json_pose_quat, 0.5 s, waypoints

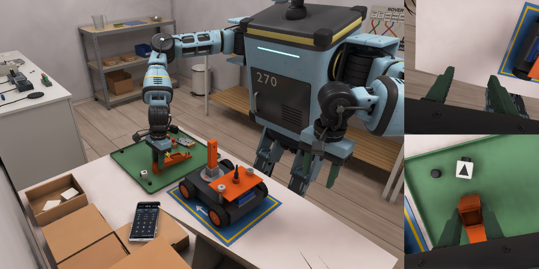R 501 -232 842, 12 0 -99, 1 -100 0, 30. L 364 336 1052, 0 1 -100, 2 -100 -1, 55. Base. Camera 945 579 1517, -55 -66 -51, -76 65 -2
{"right": {"position": [0.501, -0.232, 0.842], "rotation": [0.002, -0.998, -0.005, -0.062], "gripper": 0.030}, "left": {"position": [0.364, 0.336, 1.052], "rotation": [0.003, -1.000, -0.008, -0.002], "gripper": 0.055}, "base": [0.000, 0.000, 0.000]}

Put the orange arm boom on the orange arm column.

{"right": {"position": [0.501, -0.233, 0.872], "rotation": [-0.001, -0.997, -0.050, -0.058], "gripper": 0.000}}
